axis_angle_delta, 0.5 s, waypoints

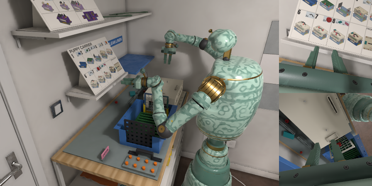R 512 -199 1256, -1 17 -99, -99 13 3, 29. L 564 291 1255, 95 32 -5, 32 -95 0, 35. Base. Camera -159 1145 1728, 52 -73 -45, -82 -57 -1

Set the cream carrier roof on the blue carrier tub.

right position: 2.3 -3.3 -5.0; rotation: 0.05 0.20 -0.98 57.3; gripper: 2.9
left position: 0.0 0.0 0.1; rotation: 0.59 -0.70 -0.41 0.5
base: 0.0 0.0 0.0
